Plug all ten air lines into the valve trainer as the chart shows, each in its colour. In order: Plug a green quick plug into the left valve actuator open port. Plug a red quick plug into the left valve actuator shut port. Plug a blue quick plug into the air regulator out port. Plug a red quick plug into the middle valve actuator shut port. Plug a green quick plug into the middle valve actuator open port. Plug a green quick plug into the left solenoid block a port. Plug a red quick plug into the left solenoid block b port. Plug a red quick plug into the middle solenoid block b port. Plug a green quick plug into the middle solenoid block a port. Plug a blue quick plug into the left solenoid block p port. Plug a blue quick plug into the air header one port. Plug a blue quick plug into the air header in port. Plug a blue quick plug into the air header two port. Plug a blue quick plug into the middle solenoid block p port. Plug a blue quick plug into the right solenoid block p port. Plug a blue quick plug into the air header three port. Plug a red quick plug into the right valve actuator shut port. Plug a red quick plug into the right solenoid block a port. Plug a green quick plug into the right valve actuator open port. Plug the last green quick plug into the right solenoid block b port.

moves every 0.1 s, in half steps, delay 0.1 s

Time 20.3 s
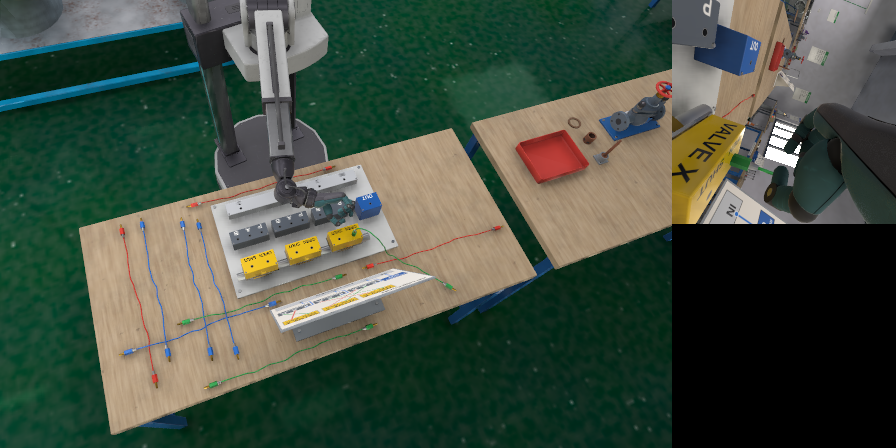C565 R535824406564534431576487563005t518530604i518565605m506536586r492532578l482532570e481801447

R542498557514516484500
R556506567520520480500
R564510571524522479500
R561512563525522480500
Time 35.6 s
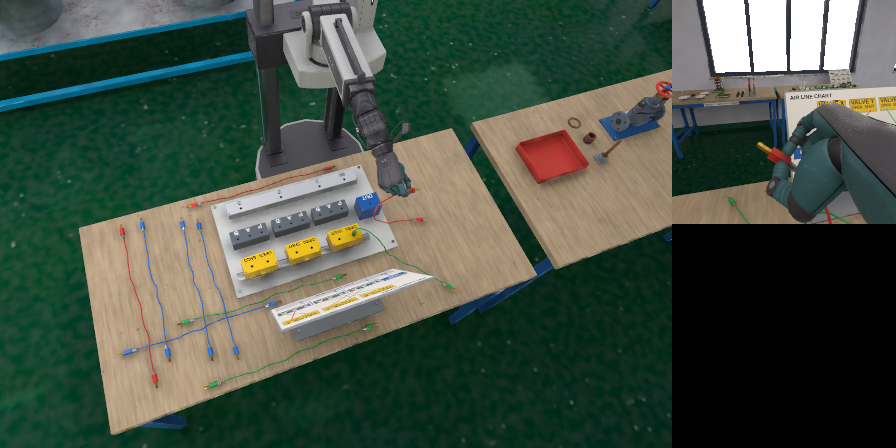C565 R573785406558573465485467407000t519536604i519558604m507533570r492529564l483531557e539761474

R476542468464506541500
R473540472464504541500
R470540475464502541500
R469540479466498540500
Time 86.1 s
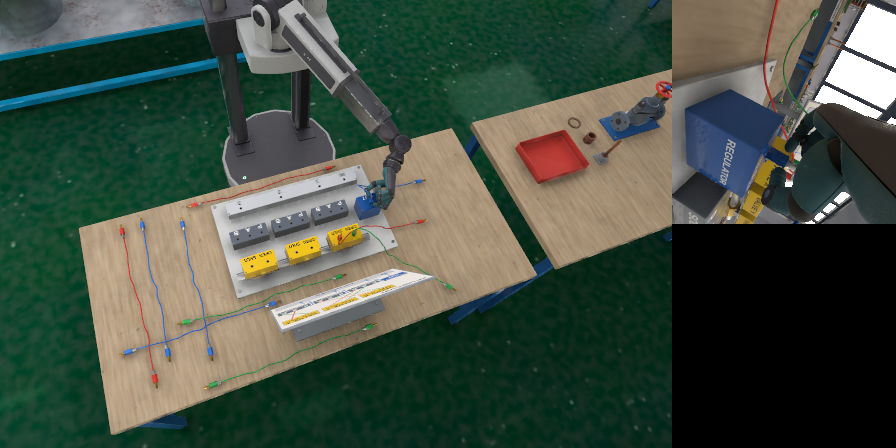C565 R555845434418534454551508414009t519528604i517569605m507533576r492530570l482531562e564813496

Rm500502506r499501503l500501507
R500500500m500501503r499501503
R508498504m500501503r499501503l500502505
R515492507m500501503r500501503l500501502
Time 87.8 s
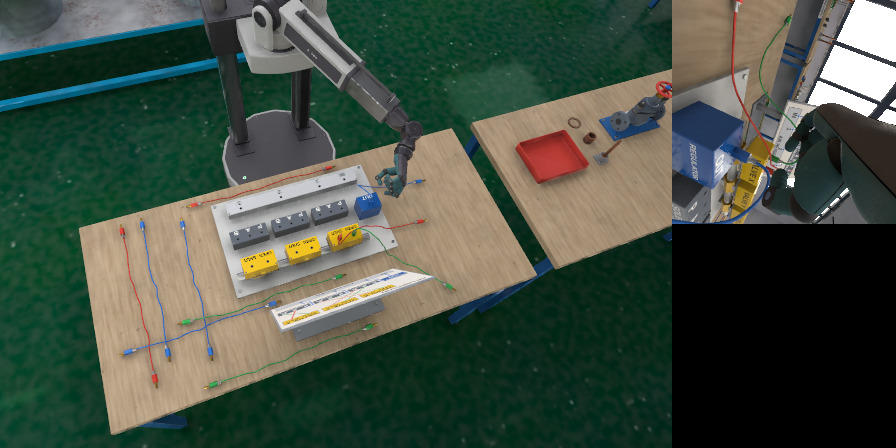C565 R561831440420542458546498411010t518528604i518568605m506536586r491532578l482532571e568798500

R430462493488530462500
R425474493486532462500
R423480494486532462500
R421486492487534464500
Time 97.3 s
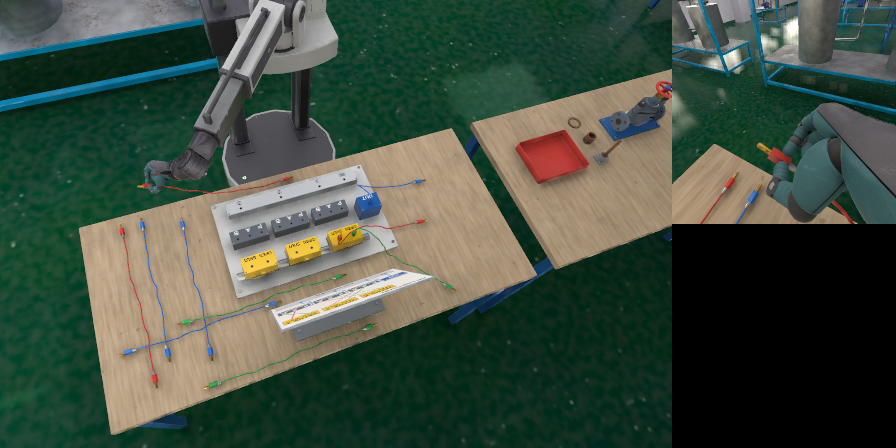C565 R370819425450575457445510583000t519536604i519558604m507532570r493528565l483531557e422777447

R464420458491486516500
R467418456491486516500
R470416458493486515500
R472416459493486515500
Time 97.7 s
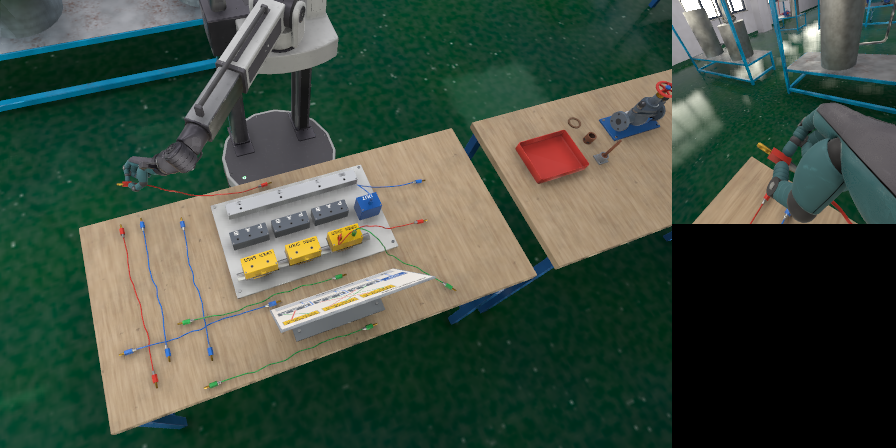C565 R362801416447567448436509576000t519536605i519558604m507532570r493528565l483531557e418766445

R474416458493486515500
R477416455493488515500
R479414454493488515500
R482416456493488515500
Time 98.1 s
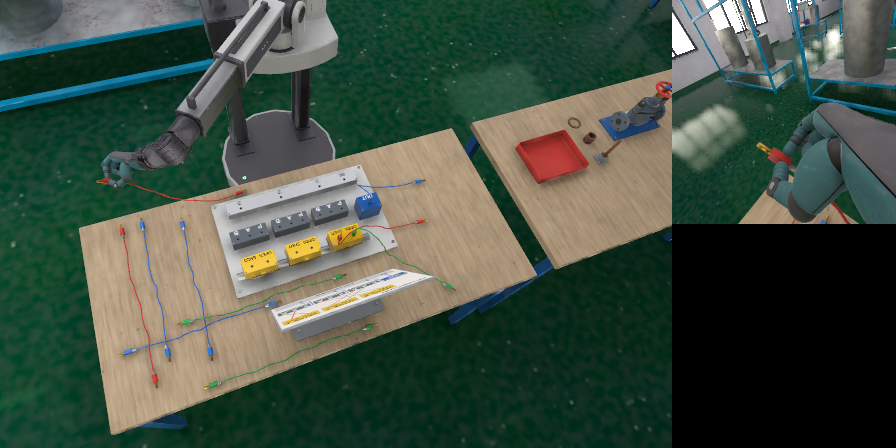C565 R357783407446559440428505570000t519536605i519558604m507532570r493528565l483531557e415755441

R484414455495488515500
R485414452495490515500
R483416453495490515500
R481420454494492513500
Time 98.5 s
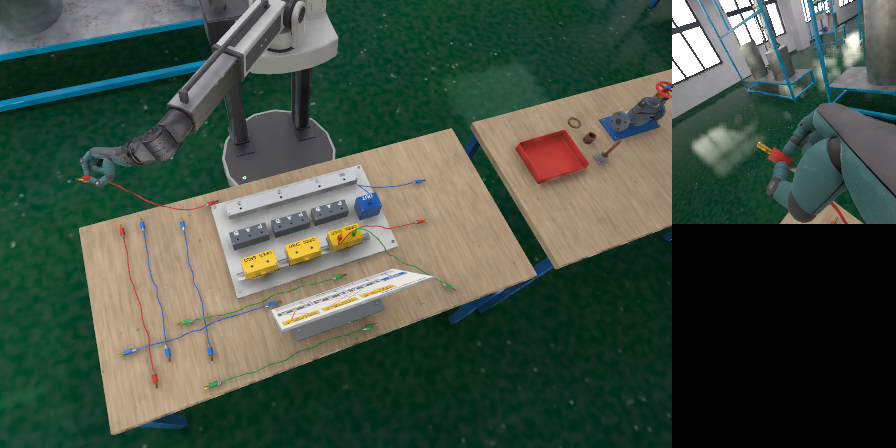C565 R353765397445551434423500564000t519536605i519558604m507532570r493528565l483531557e412744436

R481432460495496508500
R482444468494498506500
R489466483
Rt500506495i501495498m500500499r499500498
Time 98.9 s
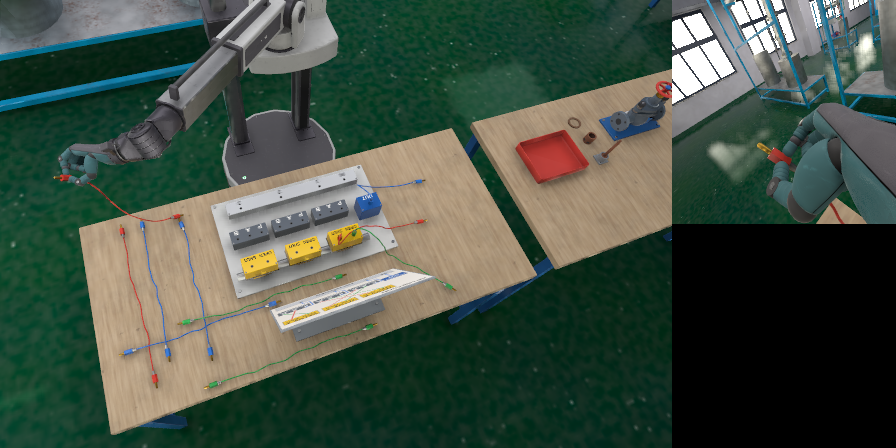C565 R348752389445546430421498561000t519536605i519558604m507532570r493528565l483531557e409736430

Rt499503496i500497499
R502500499m500500501r499501499
Rl500500502
Rm500500502
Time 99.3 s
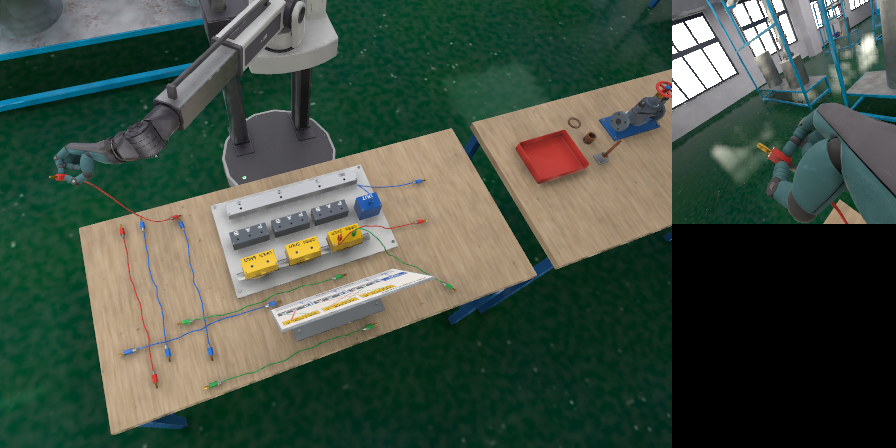C565 R348751389445546430421498561000t518536604i519559604m507532570r492529564l483531557e409736431

hold
hold
hold
hold
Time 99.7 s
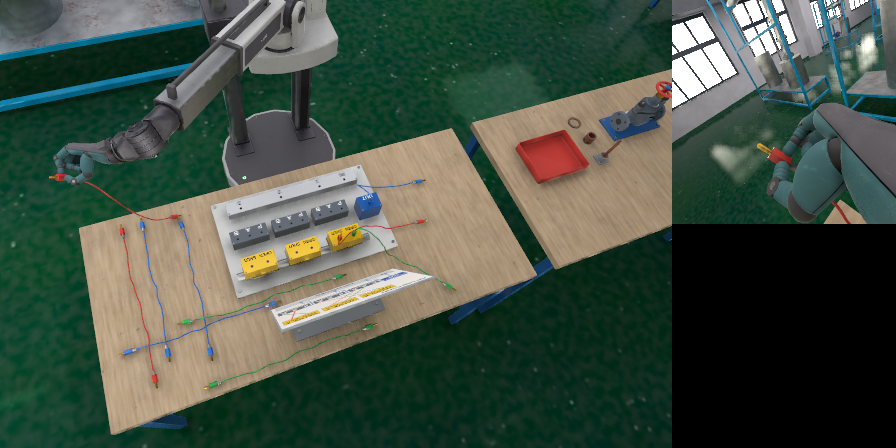C565 R348751389445545430421498561000t518536604i519559604m507532572r492529565l482531558e409736431

hold
hold
R507482502499500503500
R517468505497498503500
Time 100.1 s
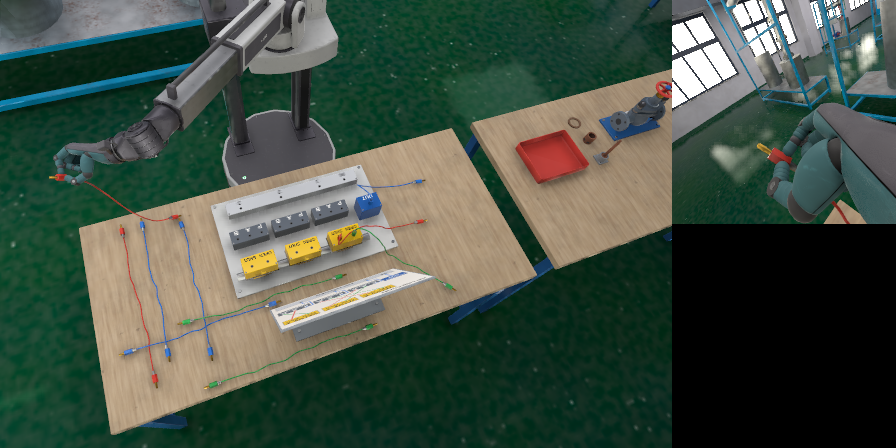C565 R348751389445545430421498561000t518536604i519559604m507532572r492529565l482531558e410736431

R541466513496496501500
R564478519496492501500
R583498523498490501500
R591516522500490500500
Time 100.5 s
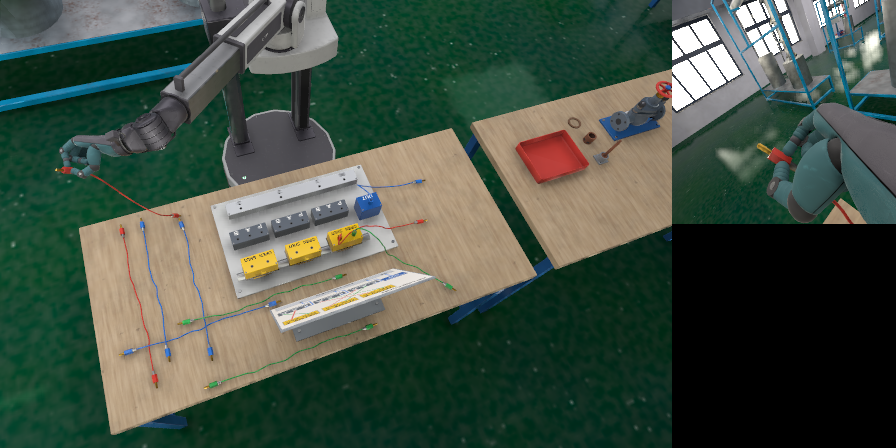C565 R358745392447543427419498558000t518536604i519559604m507532572r492529565l482531558e419733438

R593528517501490504500t500504497i501495498
R592536514505488507500t500505496i501494497m500500499l501500500
R591542510506488517500i501493496
R593546509508488527500t500507495i502492496r500500498
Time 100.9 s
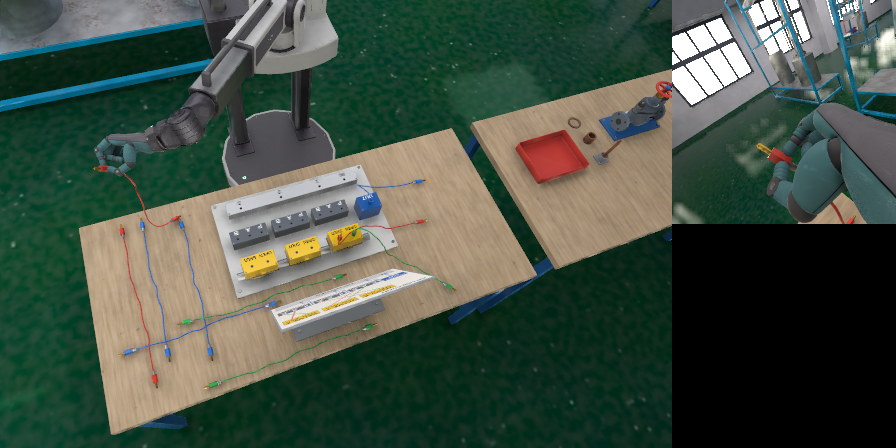C565 R377751396451542424414494551000t518536604i519559604m507532571r492529565l482531558e436741445

R589546506509486537500t500508494m500500499
R587546505510484541500i502492496l501500500
R580546503511484543500
R575544501510482545500
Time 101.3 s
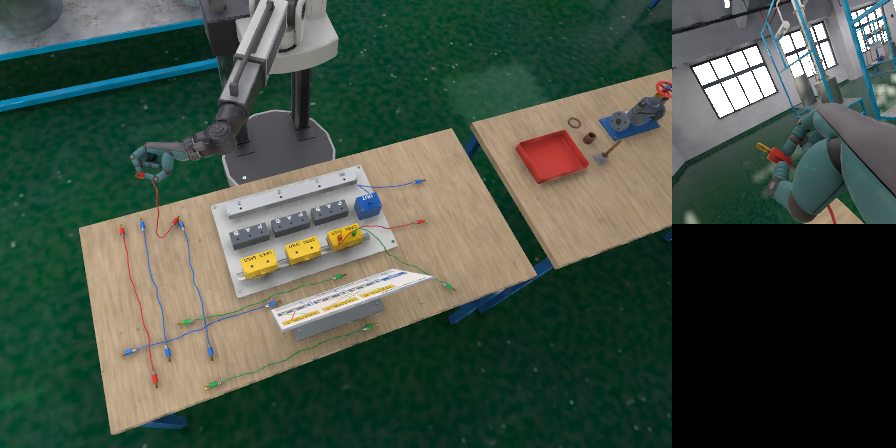C565 R396760397449534421415467541000t518536604i520558604m507532570r492529564l483530557e451760452

R570540498510480545500
R565540498510480545500
R563540498512478545500
R559538498511478543500
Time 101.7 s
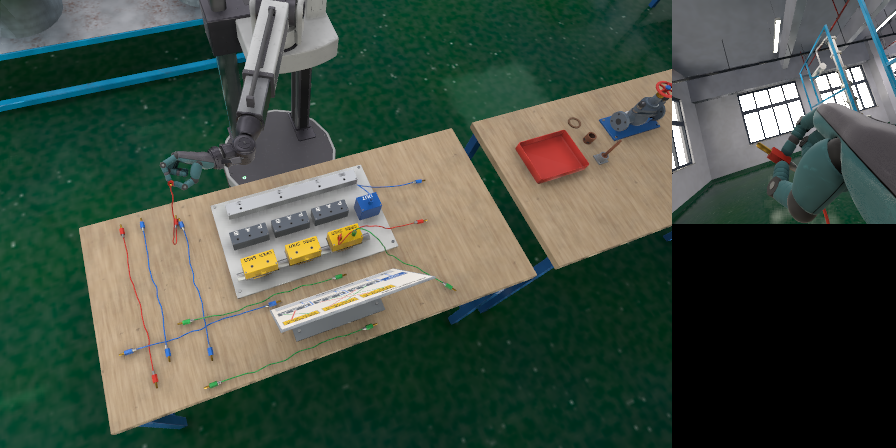C565 R410769397450524417426438526000t518536604i520558604m507532570r492529564l483530557e458777459

R558538496513476542500
R557536494513476542500
R556536495513474542500
R554534496515474541500
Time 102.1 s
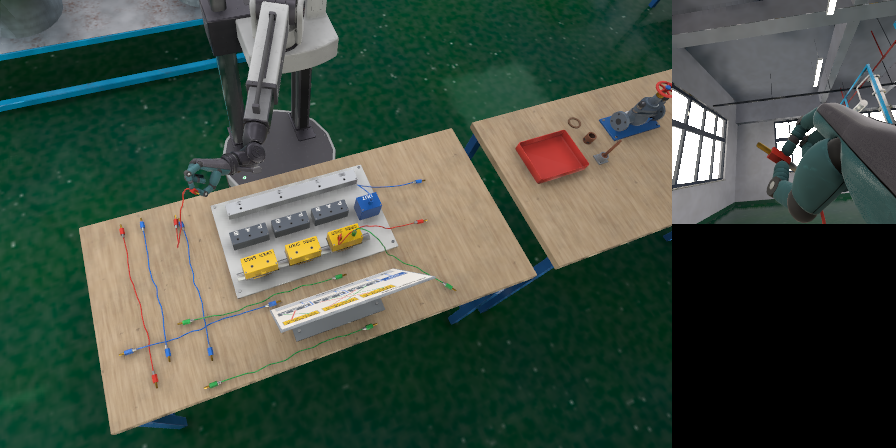C565 R423776396458518411446416508000t518536604i520558604m507532570r492529564l483530557e459789465

R553534494515474541500
R553534494516474539500
R552534492516474539500
R552534492519474540500
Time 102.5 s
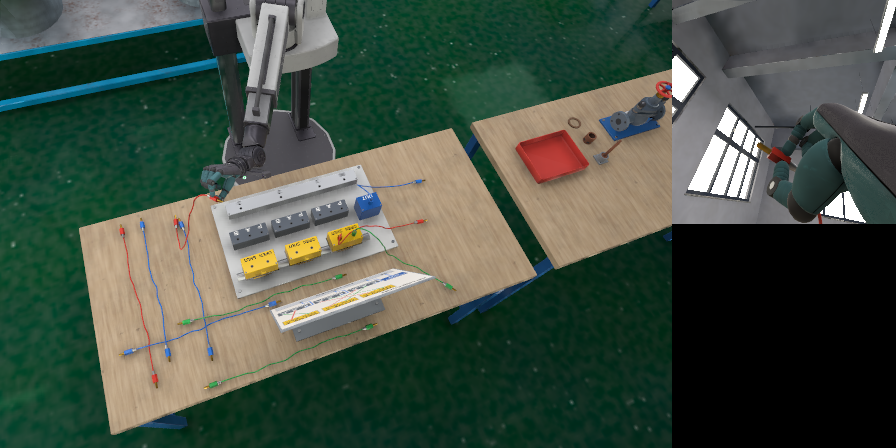C565 R435784395470519407473404490000t519536604i520558604m507532570r492529564l483530557e458796470

R552534490519476540500
R552534490519476540500
R553534487519476540500
R553532487521476539500
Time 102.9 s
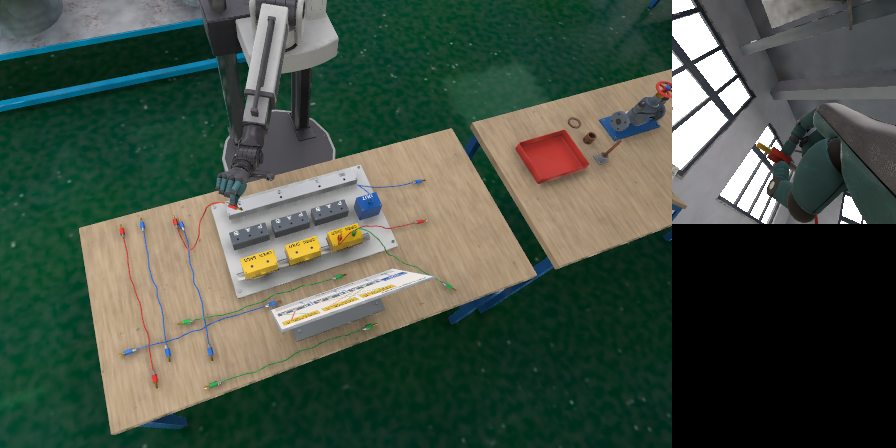C565 R447791394479524405505403474000t519536604i520558604m507532570r492529564l483530557e456799472

R551534488521478541500
R551534488519480542500
R552534485519480542500
R553532483520482544500
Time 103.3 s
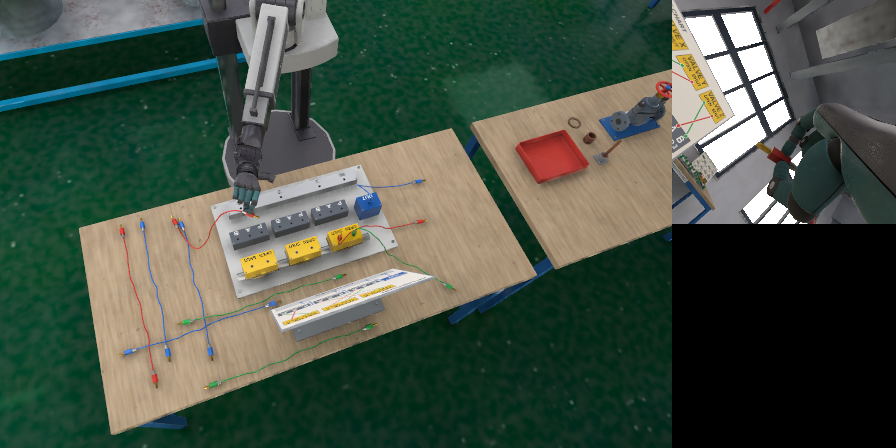C565 R458799391485533407537414464000t519536604i520558604m507532570r492529564l483530557e456798471

R553532483518484544500
R554534485518484544500
R553534483516486545500
R553534481516488545500
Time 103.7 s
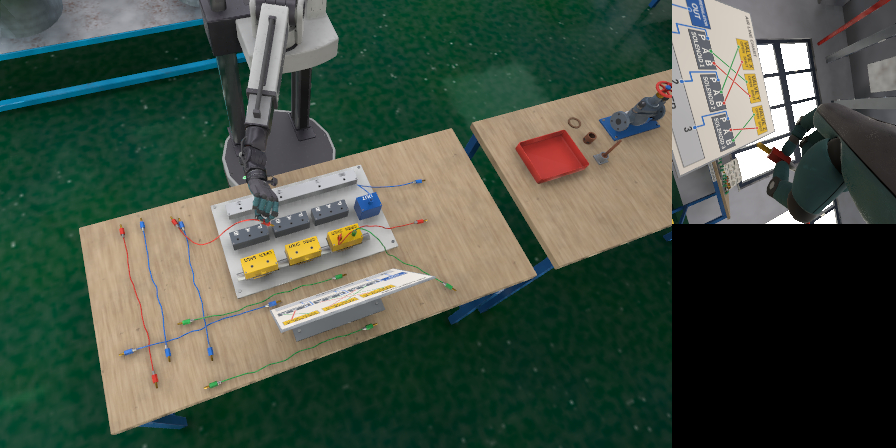C565 R469807389483540410566437459000t519536604i520558604m507532570r492529564l483530557e461796467

R553534481514488546500t501508494
R553536483512488547500
R555540480509490548500
R555542480509490548500
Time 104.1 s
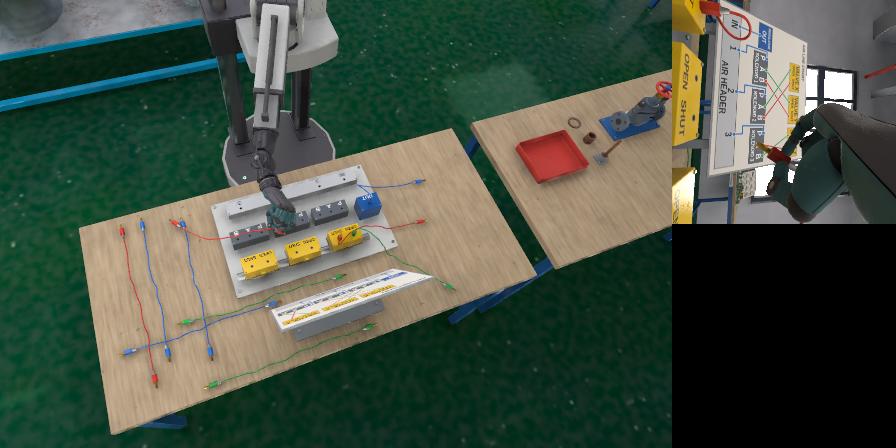C565 R480815385476541412586466461000t519536604i520558604m507532570r492529564l483530557e469794462

R550542480506492547500
R544540482504492541500
R536536483503494533500
R525532487502496525500
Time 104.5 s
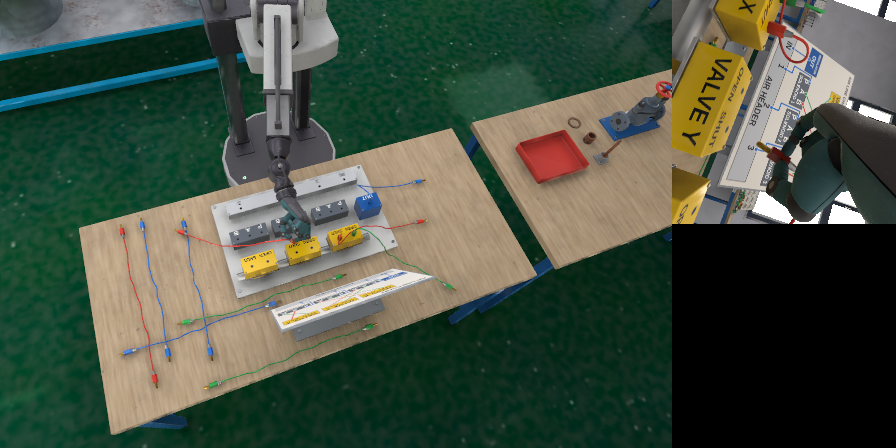C565 R490823381469536412594497465000t519536604i520558604m507532570r492529564l483530557e479797457

R512520491
R503508497501498504500t501507494i500493497
Rt500504496i499496498m500500499
Rt499503497m500500501
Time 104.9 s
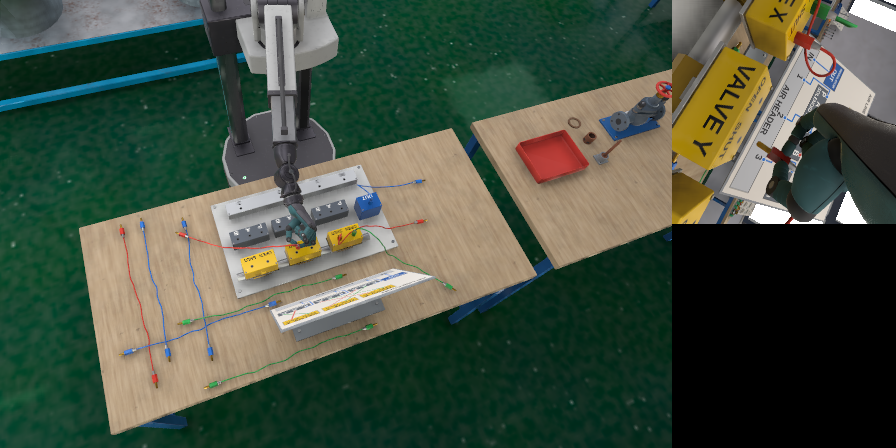C565 R493826379467534412594505467000t520536604i520558604m507532570r492529564l483530557e481798456

Rl501500501
Rm500500502l501500502
Rr500501500
hold
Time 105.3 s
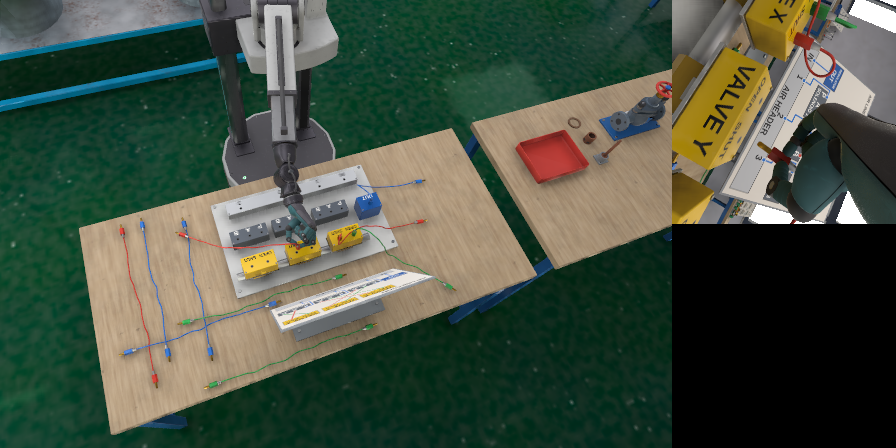C565 R492826379467534412594505467000t519536604i519558604m507532572r492529565l483530558e481798456

hold
R499502498
R497508497501500504500
R494514496502500506500
R494518496503500508500
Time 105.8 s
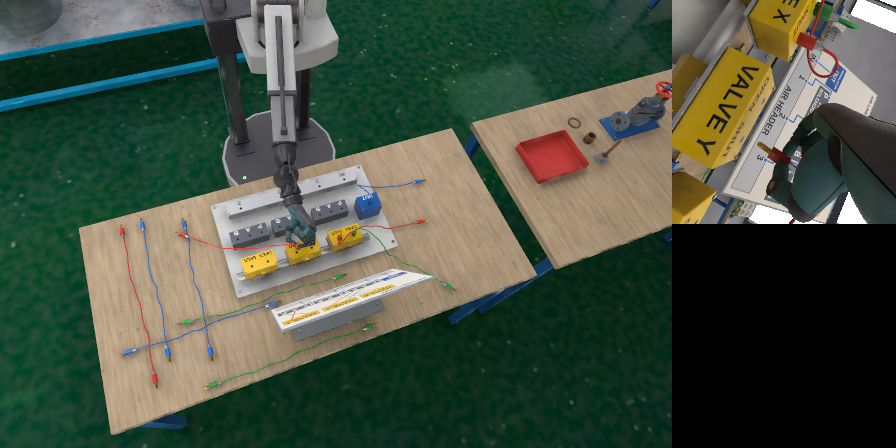C565 R492828379467534412594507467000t519536604i519558604m507532572r492530565l483530558e481799455

R494518496503500508500
R497516497
R499512498
R500510500
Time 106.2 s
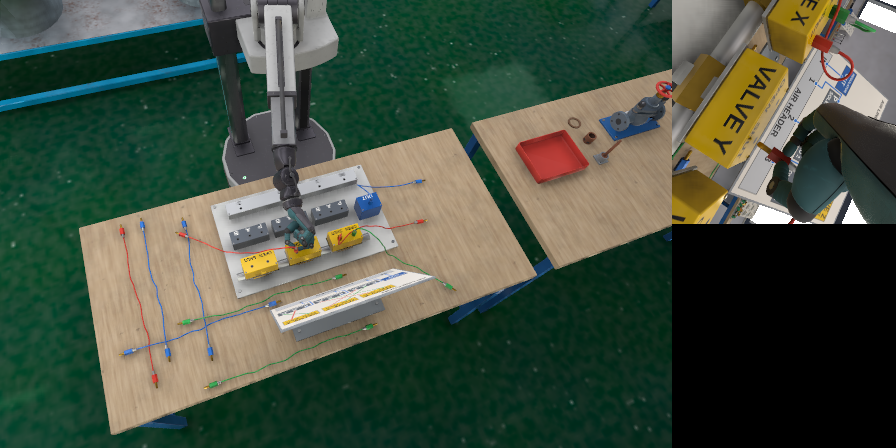C565 R491831379466534412594511467000t519536604i519558604m507532572r492530565l483530558e481801454

R500510500
R501508502
R501506504
R501506504
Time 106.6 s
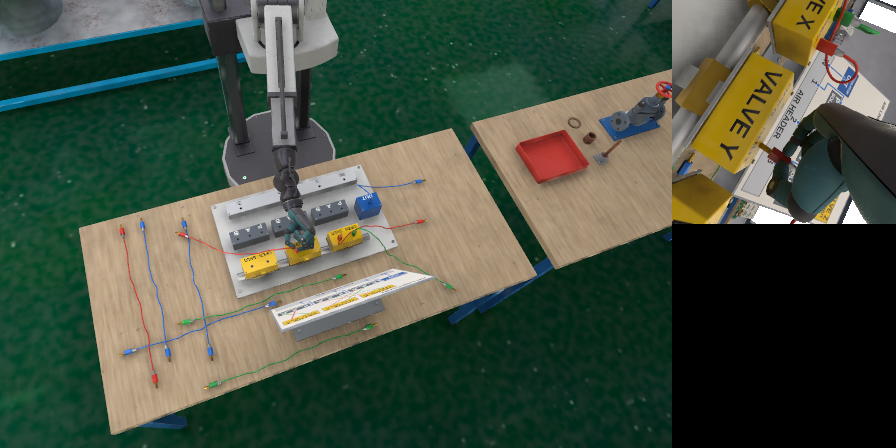C565 R491832379466534412594511467000t519536604i519559604m507532572r492530565l483530558e481802455

R501506504
R501506502
R500508500t500504496
Rt500505495i501494497m500500499r499500498l501501500
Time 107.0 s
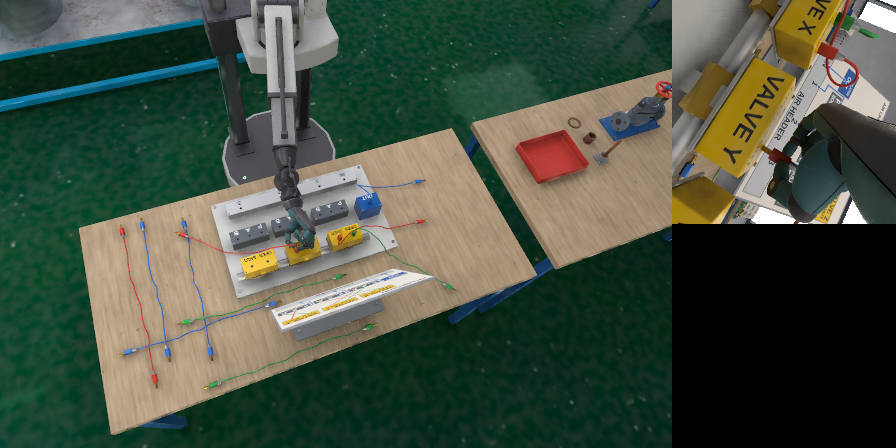C565 R492833380466534412594511467000t518536604i519559604m507532572r492530565l483530558e481803455

Rt500506495i501493497r499499498
Ri502492496l501500499
Rt501507495m500500499
Rt501508494i502491495
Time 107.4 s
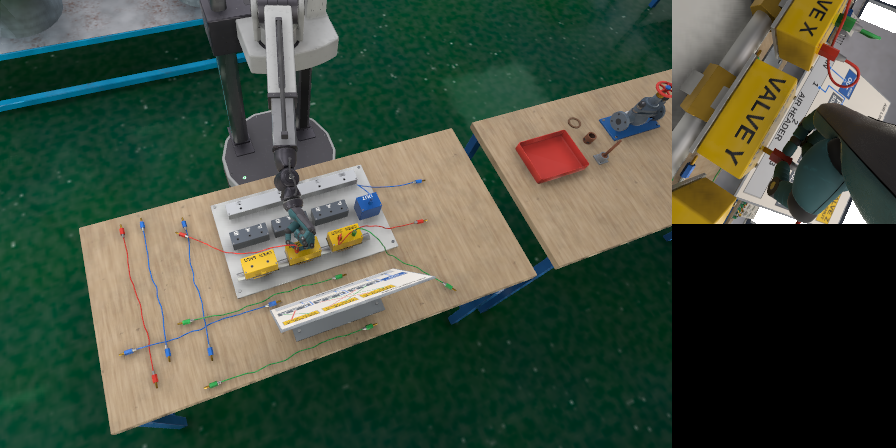C565 R492834380466534412594510467000t518536604i519559605m507532571r492529564l483531557e481803455

hold
Rt501509493i501489494
R499506498t502515489i503484489m500500501l501500501
R501510497t502517488i504482488
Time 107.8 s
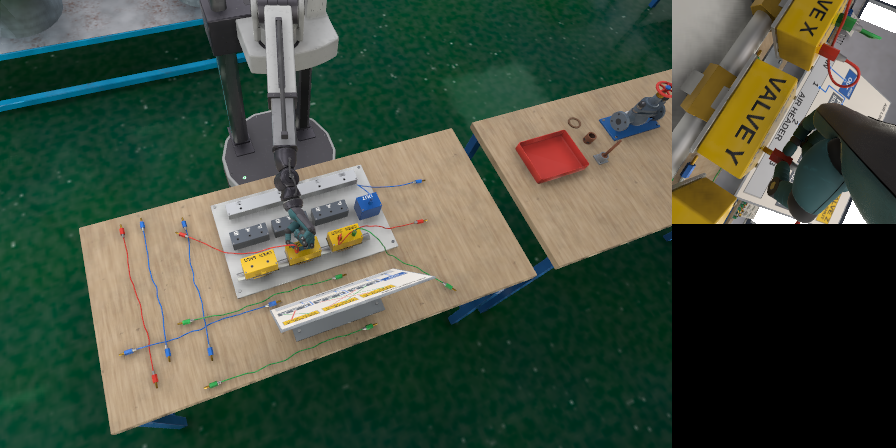C565 R492834380466534412594511467000t518536604i519559604m507532570r492529564l483530557e481803455

R501512497t502519487i504481487m500501500
R499512498m500500499
R500512500t502519486
R499514498
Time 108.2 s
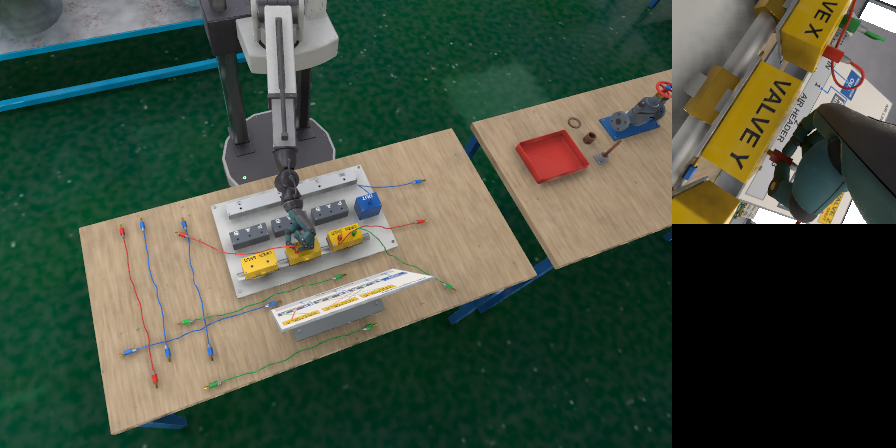C565 R492835380466534412594510467000t517536605i519558604m507532570r492529564l483530557e481805455

R499516498
R499518498
R499518498
R499510498
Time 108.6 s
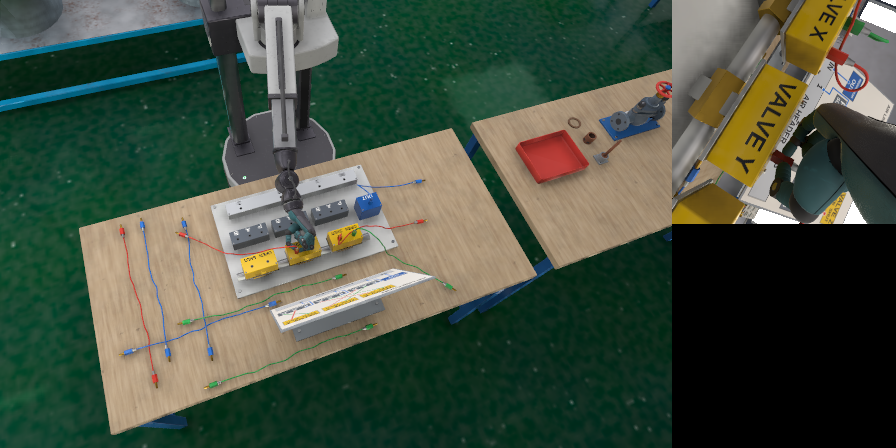C565 R492837380466533412594510467000t516536605i519558605m507532570r492529564l483530557e482806455

R499502498
R499494498
R499492498
R499492498
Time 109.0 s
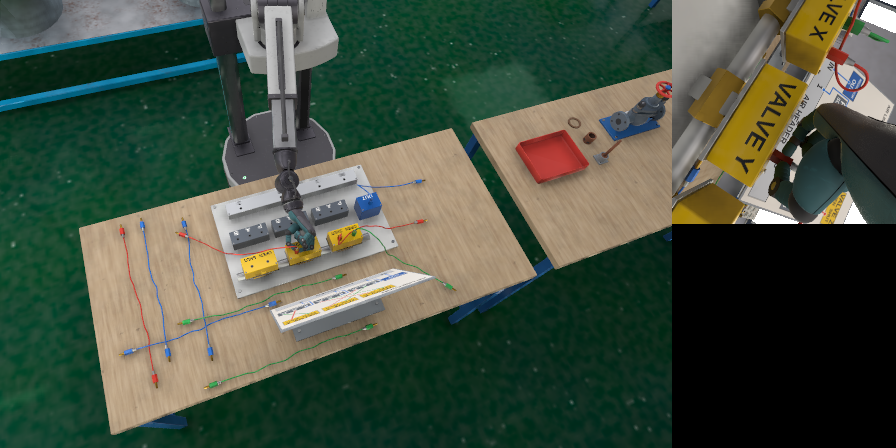C565 R492836380466534412594511467000t518536605i519558604m507532570r492529564l483530557e481805455

Rt503519485
hold
hold
hold
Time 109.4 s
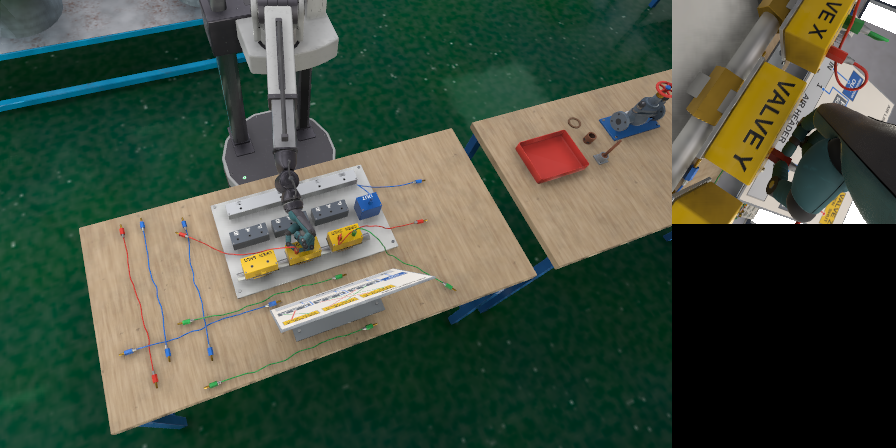C565 R492836380466533412594511467000t519536605i519558604m507532570r492529564l483530557e481805455

Rt501512493i502490494r500500499
Rt500501499i500499499r500500499l500501500
Rt499499500i499500500r499500500l499500500
Ri498500500r499500500l500499500
Rt499499500i499501500r500500501l501500500
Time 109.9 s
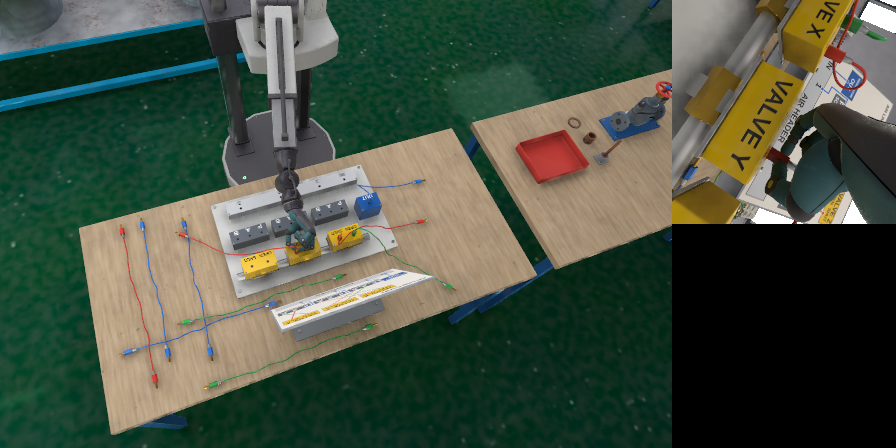C565 R492836380466533412594511467000t520535605i520559605m507532570r492529564l482530557e482805455

Rt500498500r501500500l501500500
Rt500495501i499504500
Rt499492500i498509501m500501508r500501506l501499505
Rt499494500i498510500m500502509r499501507l500501508
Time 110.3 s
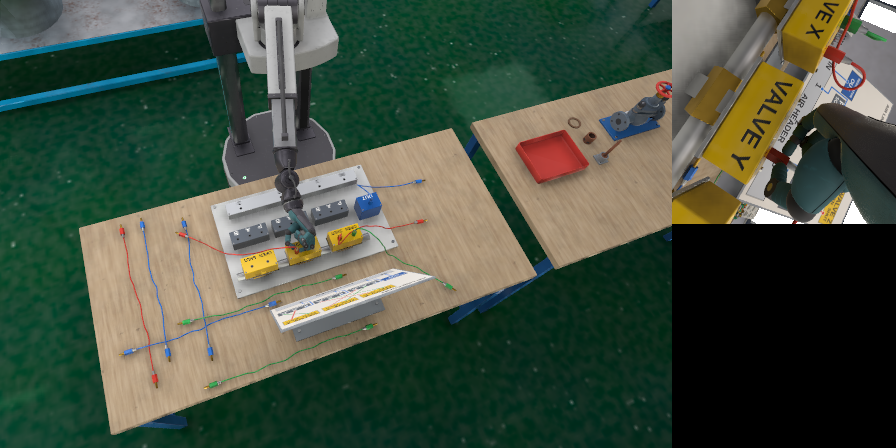C565 R492836380466534412594511467000t520532606i519562605m507532570r492529564l482530557e481805455

Rt498498499i499505500m499503510r499501505l500501506
Rt499500499i500500499m499503509r499501503l500502508
Rt499501499i500498500m500501503r500501503
R501500504m500501503r500501503l500501506
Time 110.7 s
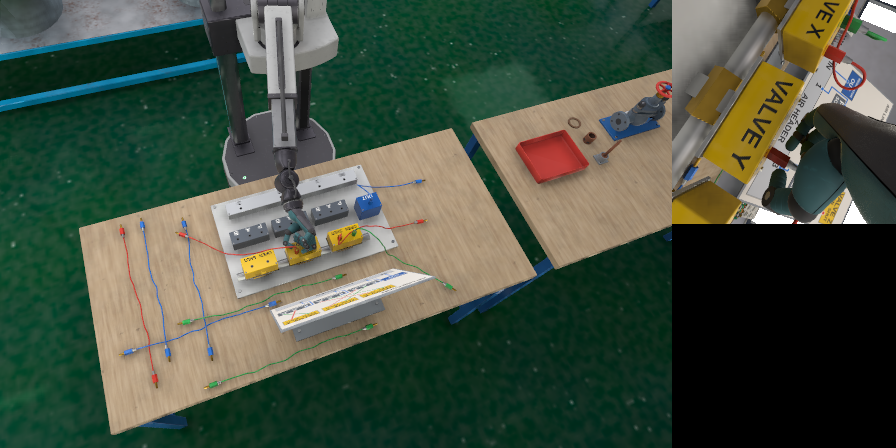C565 R492836380466534412594511467010t518528605i518569605m506535582r491530572l482531565e481805455

R503496509m500501503r500501503l500501502
R507492519r500501502l500501502
R510486528r500500502l501501502
R514480533m500501502
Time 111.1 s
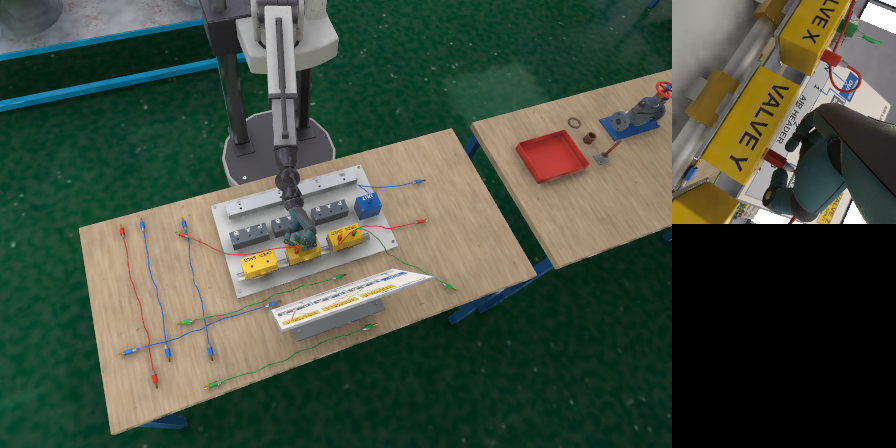C565 R493834383466534412594511467009t518528604i517568605m506536585r492532576l482532569e483803459

R515470535
R510472528m500500501
R504484516
hold
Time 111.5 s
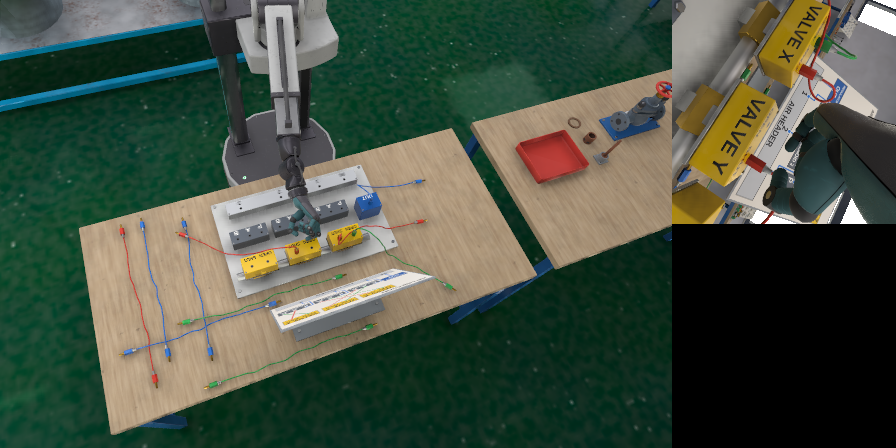C565 R495829390466534412594511467009t517528604i517568605m506536587r492531578l482532570e484799465

hold
R501492502503500490500t500499500
R500482506503500480500
R496478506504502469500
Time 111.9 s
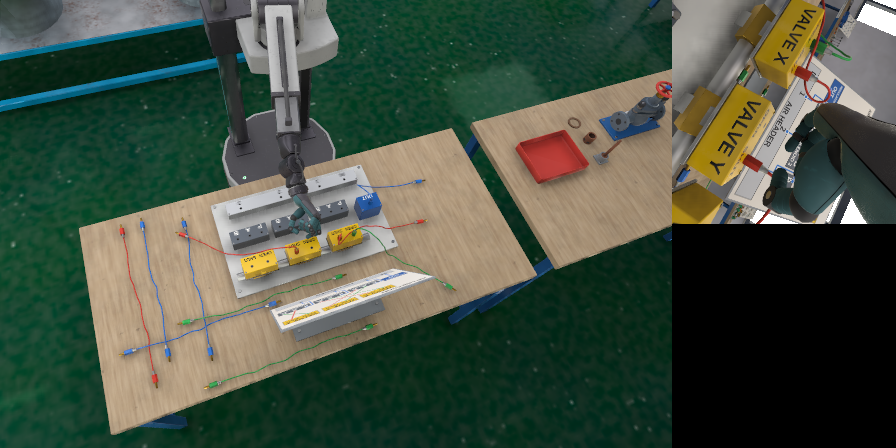C565 R496828390467536413594507467009t517528604i518567605m506536587r492531578l482532570e483797466

R490480502505502462500
R487482500505500456500
R487480498504500452500
R484480497503500448500
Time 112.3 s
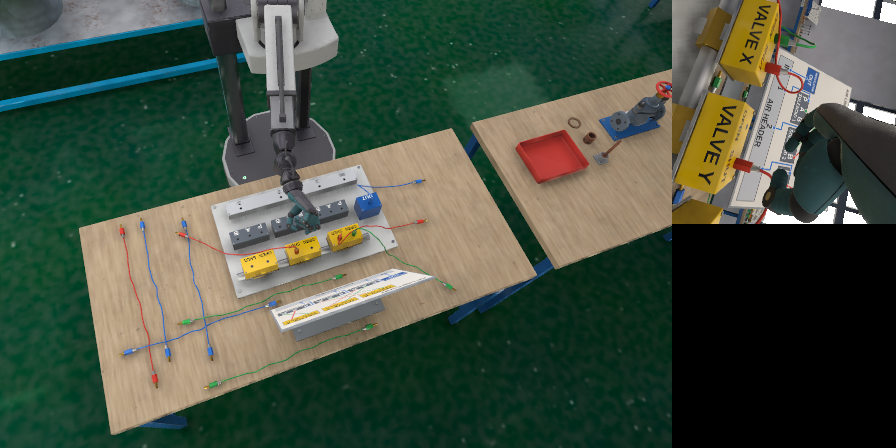C565 R494824391478547414592481466010t517527604i518567605m506536587r492531578l482532570e476796466

R482482496500502447500
R480486497498502448500
R482490496496502448500
R482492496496502448500
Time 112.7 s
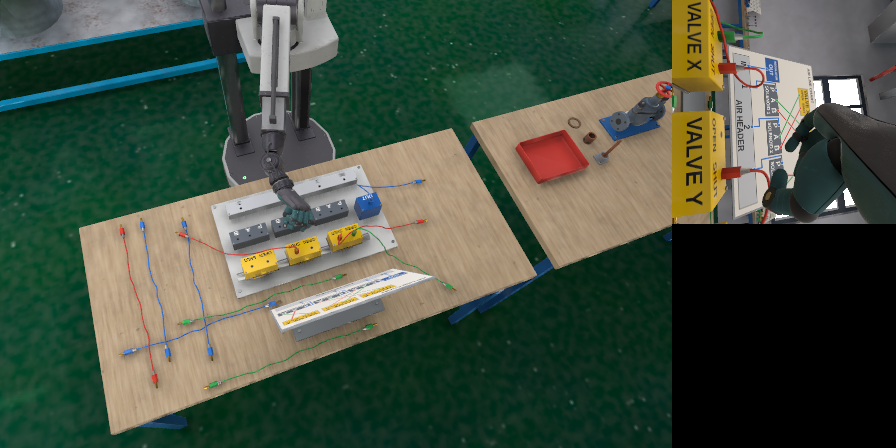C565 R491820391496552414578448465010t517527604i518567605m506536587r492531578l482532570e469800466

R482490498494504447500
R480492499492506448500
R480494499490508448500
R480496499488508449500
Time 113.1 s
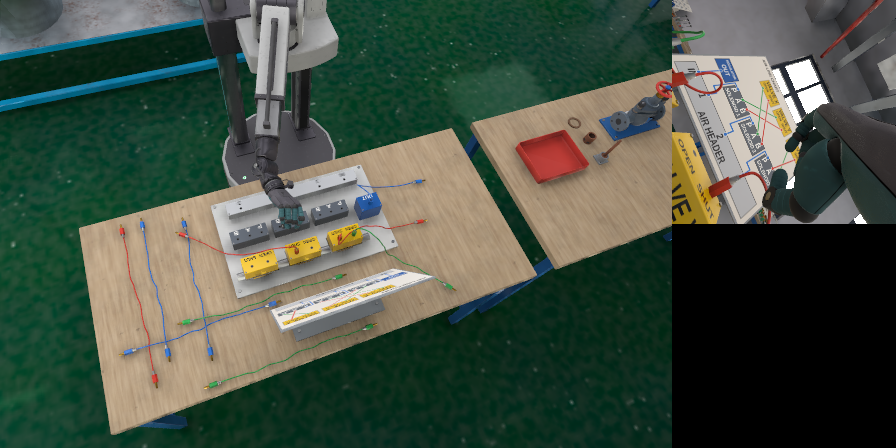C565 R488818391512546412551421466010t517527604i518567605m506536587r492531578l482532570e466808466

R480496499488510449500
R481498500487512452500
R481498500487514452500
R482500502487516452500
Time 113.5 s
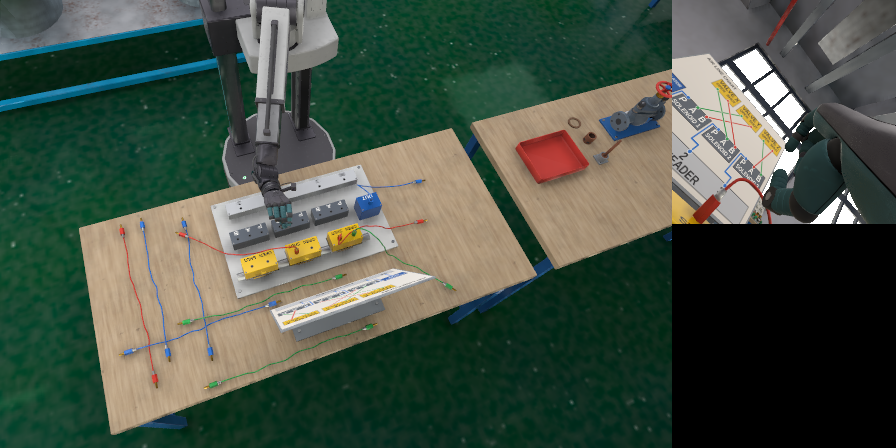C565 R484816391520531407517405472010t517527604i518567605m506536587r492531578l482532570e467817467

R482500502485518452500
R482502502485520452500
R482502502486522454500
R482502502486524456500
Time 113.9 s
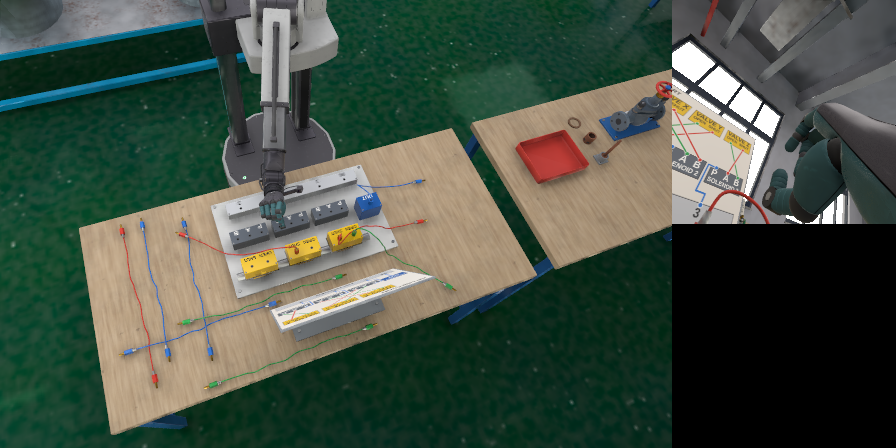C565 R479815392515514402480404483010t517527604i518567605m506536587r492531578l482532570e474825467

R482502502488526455500
R482502504488528455500
R484502504489528457500
R484502504491530457500
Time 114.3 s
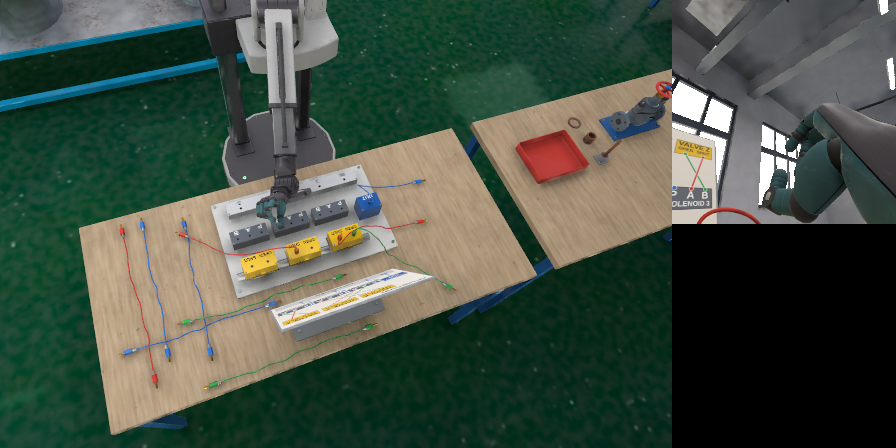C565 R474815393499502400448414498010t517527604i518567605m506536587r492531578l482532570e485828465

R484502504493530456500
R482502504493532458500
R482502504496534459500
R483504506498534458500
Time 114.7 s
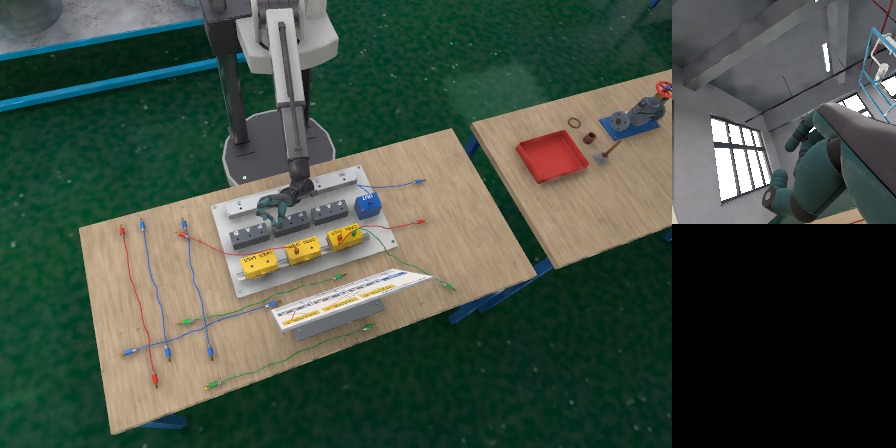C565 R469815394478500403426435517010t517527604i518567605m506536587r492531578l482532570e496825460

R483504506500534458500
R482504504502534459500
R481502505502534459500
R481504505504532458500
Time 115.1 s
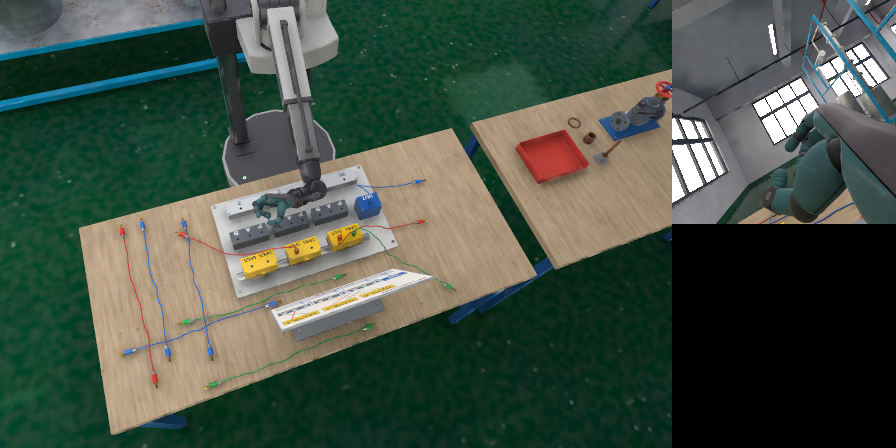C565 R464816396456509411417459537010t517527604i518567605m506536587r492531578l482532570e503816453

R481504507506532457500
R479504506506532457500
R477504506509532459500
R475506507510532458500
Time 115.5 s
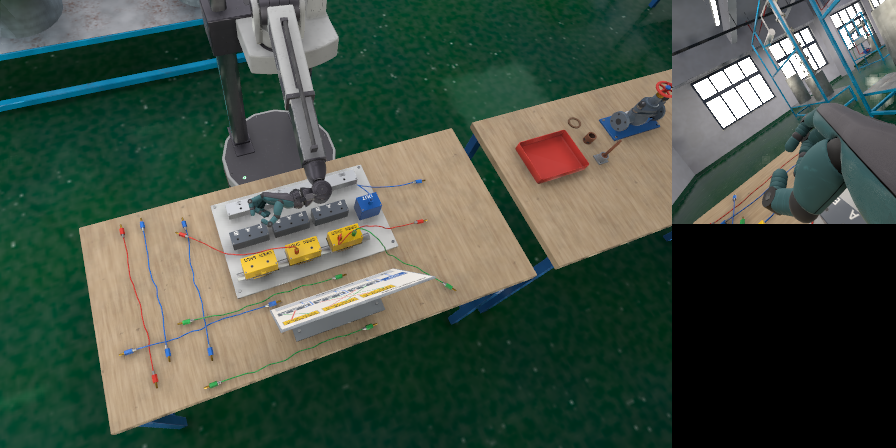C565 R459818399442527423419483555010t517527604i518567605m506536587r492531578l482532570e505804445

R474508509512530457500
R470512511512530457500
R468512512512530457500
R468514512514528457500
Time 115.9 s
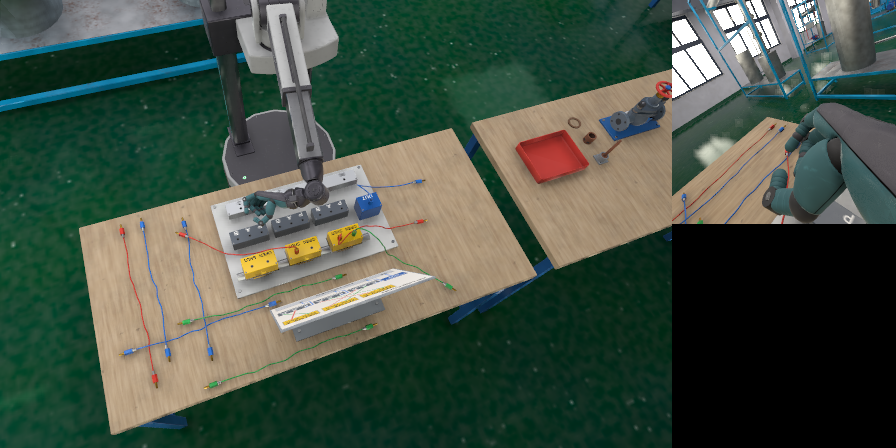C565 R453821402439551440430501572010t517527604i518567605m506536587r492531578l482532570e499792436

R465518515516528456500
R459526517516528456500
R454534521517526458500
R453540523517524464500
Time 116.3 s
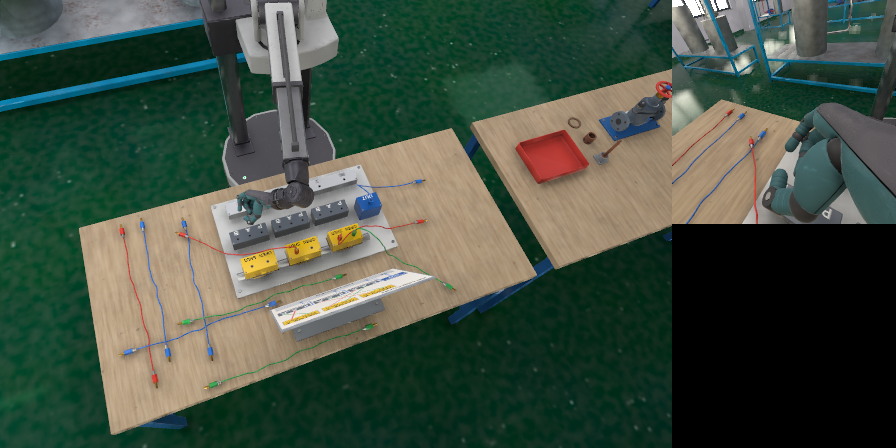C565 R446827406448574458449513585010t517527604i518567605m506536587r492531578l482532570e484785429

R456544524515522471500
R471530515511512483500
R487512505
hold
